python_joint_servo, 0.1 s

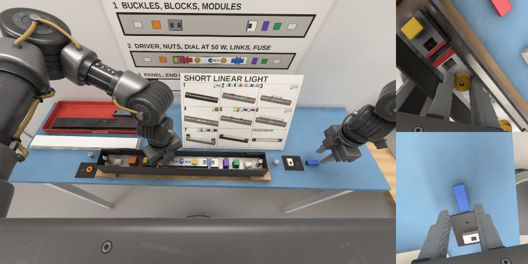R joints 97 68 -122 117 -66 -9 48, 386 -453 929, 0 0 -100, -100 3 0, 31. L joints 92 11 -117 123 -66 -12 56, 371 110 926, 0 0 -100, 60 -80 0, 21. Torso joints 822. Base. Head 0 57. Camera 119 0 1504, 54 0 -84, 0 -100 0
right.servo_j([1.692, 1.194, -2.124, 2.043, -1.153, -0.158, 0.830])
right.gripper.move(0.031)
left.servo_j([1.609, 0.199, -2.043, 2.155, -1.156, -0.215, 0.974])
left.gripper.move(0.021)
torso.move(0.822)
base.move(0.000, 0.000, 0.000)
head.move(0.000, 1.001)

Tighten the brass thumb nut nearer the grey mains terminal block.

right.servo_j([1.687, 1.192, -2.125, 2.038, -1.147, -0.159, 0.826])
left.servo_j([1.615, 0.195, -2.053, 2.150, -1.145, -0.212, 0.484])
left.gripper.move(0.012)
